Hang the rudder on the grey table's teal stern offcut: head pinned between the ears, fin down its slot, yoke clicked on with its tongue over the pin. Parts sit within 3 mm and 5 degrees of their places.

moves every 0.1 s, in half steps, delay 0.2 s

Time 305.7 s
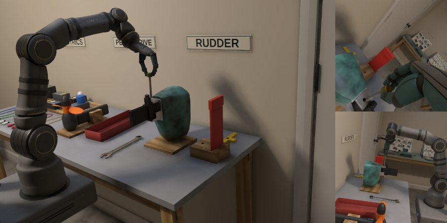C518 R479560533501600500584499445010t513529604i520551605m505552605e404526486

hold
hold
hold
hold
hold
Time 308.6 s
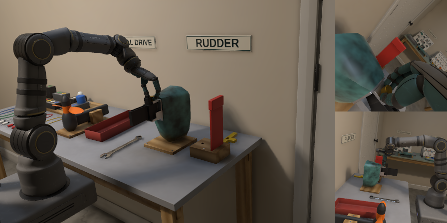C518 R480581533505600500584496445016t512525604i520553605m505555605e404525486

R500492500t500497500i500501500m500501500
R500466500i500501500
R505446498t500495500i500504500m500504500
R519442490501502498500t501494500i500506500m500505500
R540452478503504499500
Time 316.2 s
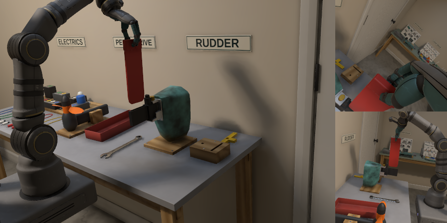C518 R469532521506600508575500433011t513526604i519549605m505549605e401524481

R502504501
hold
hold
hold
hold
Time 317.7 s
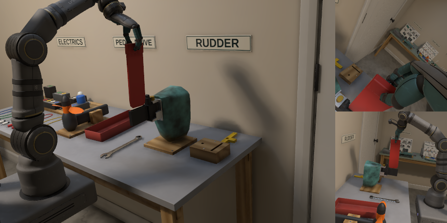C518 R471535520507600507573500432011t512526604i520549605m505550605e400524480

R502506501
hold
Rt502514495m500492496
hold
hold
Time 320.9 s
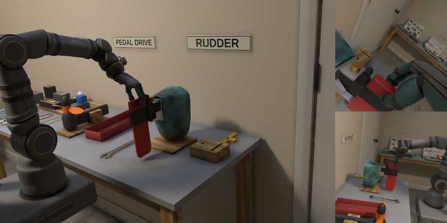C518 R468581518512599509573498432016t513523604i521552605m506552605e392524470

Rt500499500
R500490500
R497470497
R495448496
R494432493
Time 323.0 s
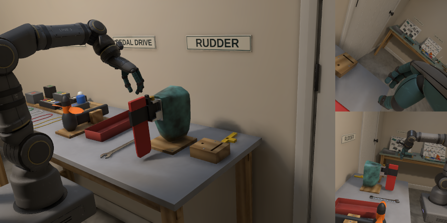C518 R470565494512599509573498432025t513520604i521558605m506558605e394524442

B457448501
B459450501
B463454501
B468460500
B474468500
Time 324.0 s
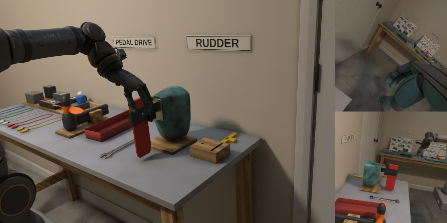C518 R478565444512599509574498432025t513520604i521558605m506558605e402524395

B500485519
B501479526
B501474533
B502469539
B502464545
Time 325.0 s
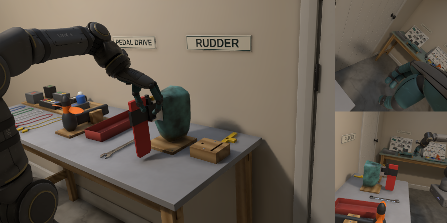C518 R485565447509599512588497452025t513520604i521558605m506558605e425524380

B505440576
B506437580
B506435583
B507433586
B507432587
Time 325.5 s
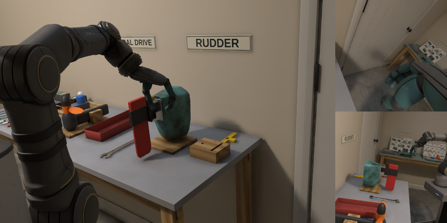C518 R492565453506599514597497477025t513520604i521558605m506558605e453524372

B507430589
B507430589
B507430590
B508430589
B507431589
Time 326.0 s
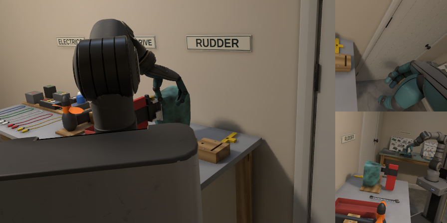C518 R498565461501599515600498508025t513520604i521558605m506558605e486524372

B507432587
B506434585
B506435582
B506438578
B506441575
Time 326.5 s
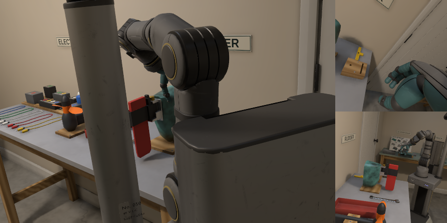C518 R501565471497599515592498539025t513520604i521558605m506558605e517524383

B505445571
B504448566
B503452561
B503457556
B503461550
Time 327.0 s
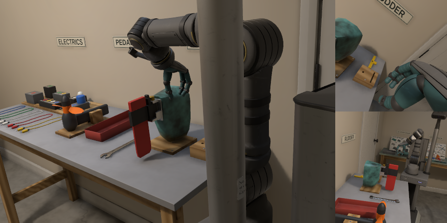C518 R501565479493599513579498561025t513520604i521558605m506558605e539524397

B503466543
B502471537
B501476530
B500481524
B500487516
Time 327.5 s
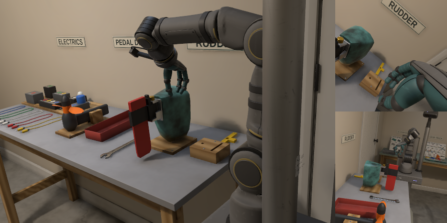C518 R500565485491599512568498573025t513520604i521558605m506558605e549524409

B500493509
hold
hold
hold
hold
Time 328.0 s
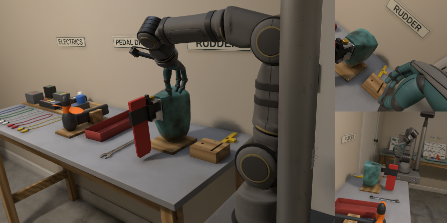C518 R500565486490599512565498576025t513520604i521558605m506558605e552524411

R516514519498500499500t500497500i499503500m500503500
R534530536t500496500i499504500m500505500
R556548557497498497500i500504500
R568558570497498497500
R574564576495498496500
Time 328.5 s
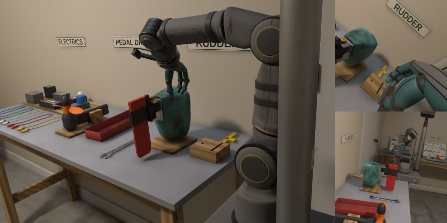C518 R503568489491599511565498576031t513518604i520561605m506562605e552524411

R577568580495498496500
R578568578495498496500
R578568578497498497500
R576566577497500497500
R575566579497500497500
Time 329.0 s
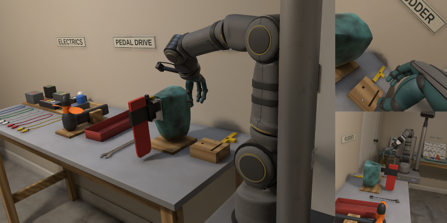C518 R520583506494600507564499577033t513517604i520563605m506563605e549524416

R575568579496498494500
R577568580
R577568580498498495500
R575566579497498497500
R574566576497498497500
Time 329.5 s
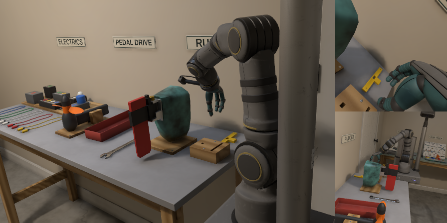C518 R537598523497600503563500577034t513517604i520563605m506563605e540525429

R568566570497498497500
R551566553497500497500
R531560533
R512540515499500497500
hold
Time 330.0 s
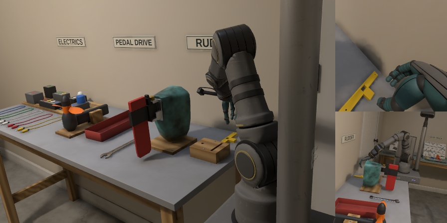C518 R552613538499600500563501578034t513517604i520563605m506563605e535532446

R499504502
hold
hold
hold
hold
R498498499
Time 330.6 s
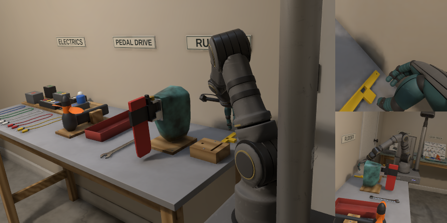C518 R552616539500600500562500578034t513517604i520563605m506563605e534533447

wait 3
R497524501
R497548501502500501500
R498566499
R500564500t500502500i500498500m500497500
R500554500t500505500i500495500m500495500
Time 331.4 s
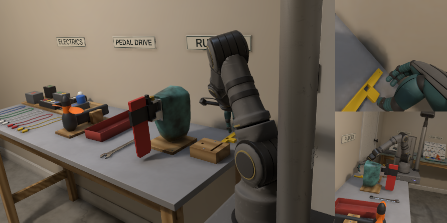C518 R552623539500600500562500578034t513517604i520563605m506563605e533535450

R500542500
R500526500i500495500m500495500
Rt500503500i500495500m500495500
R500502500t500503500i500495500m500495500
Ri500495500m500495500
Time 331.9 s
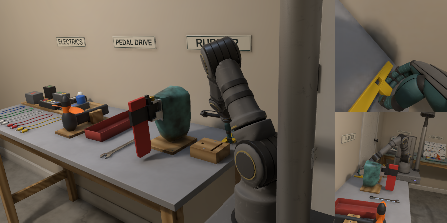C518 R552631539500600501562500578022t513521604i520556605m506556605e530538453

Rt500499500i500495500m500495500
Rt500504499i499498499m499499499
Rt501512497i499496498m499496498
Rt502521494i498493497m499493497
Rt502521494i499492498m500492497
Ri499491498
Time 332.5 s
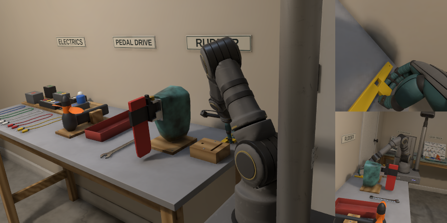C518 R552631539500600501562500578018t513522604i520553605m505553605e530538453

Ri499490497m500491496
Rm499491496
hold
hold
R499474502
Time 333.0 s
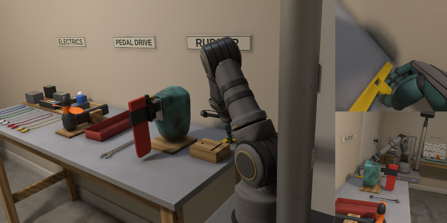C518 R552631539500600501562500578017t513523604i520552605m506553605e530538453

R499444502500496500500
R499406502500488500500
R500386500500476500500
R500374500500466500500
R500370500500460500500
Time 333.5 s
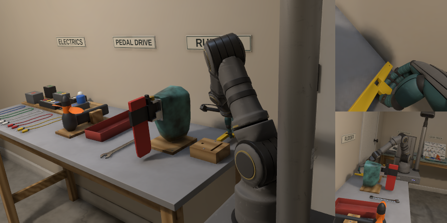C518 R552621539500600500559500581017t513523604i520552605m505552605e535533447

R496368500500456500500
R487370500500452500500
R471376498498446499500
R452384497498442499500
R429398495498440499500
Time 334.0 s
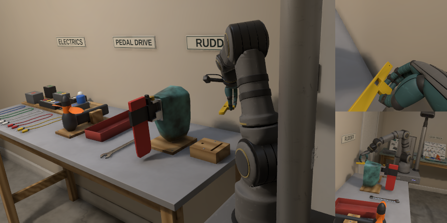C518 R551592539499600501531500595017t513523604i520552605m505552605e544527436

R410414495500440500500
R392438492500442500500
R381458492499446502500
R373478492497450501500
R371488491499452502500
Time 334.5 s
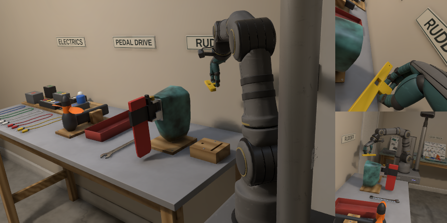C518 R533572537500600500486500599017t513523604i520552605m505552605e544526434

R371494491500454500500
R371494491500456500500
R371494491500456500500
R373496492499456502500
R379496492499458502500
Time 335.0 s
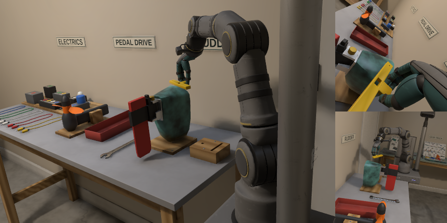C518 R505569535500600499452501588017t513523604i520552605m505552605e539528439

R392500492499462502500
R421512494500468500500
R450524497500474500500
R477522498500484500500
hold
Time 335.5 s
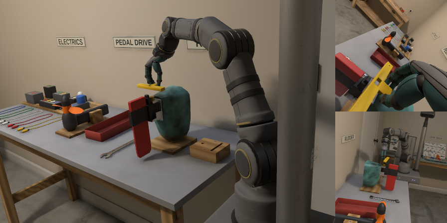C518 R481570533500600499428501570017t513523604i520552605m505552605e534533447

hold
hold
hold
Rt501520493m500492497
R499502502
R500504504499500502500
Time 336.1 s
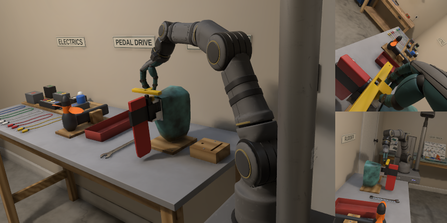C518 R479572532500600499425501566017t513523604i520552605m505552605e534533447

R500508506
R500512504
R499516502
R500518500
R500514500
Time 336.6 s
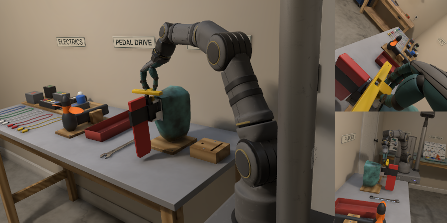C518 R479574533500600499425501566016t512524604i520552605m506553605e534533448

R500508500
hold
hold
Rt502515496i498493498m499493497
Rt501505499i499498499m500498499
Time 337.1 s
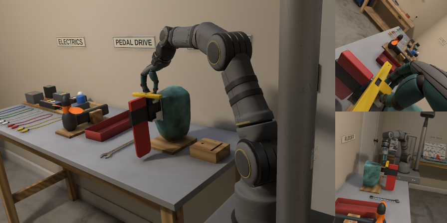C518 R479576533500600499425500566016t512524604i520552605m506553605e534533448

Rt500499500i500501500m500501500
Rt500499500m500501500
Rt500499500i500501500m500502500
Rt500498500i500502500m500502500
Ri500503500m500502500
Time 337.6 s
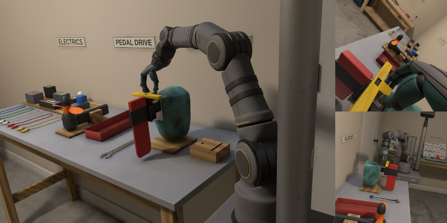C518 R479576533500600499425501566020t512521604i520554605m506555605e534533448

Ri500502500m500502500
Rt500499500i500503500m500503500
R500492500t500498500i500504500m500504500
R500482500
R500476500m499502500
